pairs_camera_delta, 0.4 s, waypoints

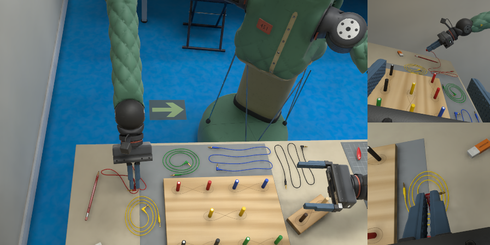R -145 182 1095, 4 98 18, -98 7 -17, 6. L 330 169 1007, -100 -4 0, 3 -83 56, 110. Camera 1122, 9 -60 -79

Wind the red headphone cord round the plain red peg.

R: position x=+37 y=+5 z=-5 rotation rx=-1.1 ry=+6.0 rz=+8.5 grip=-5 | L: position x=+0 y=+0 z=+0 rotation rx=-0.1 ry=+0.0 rz=-0.1
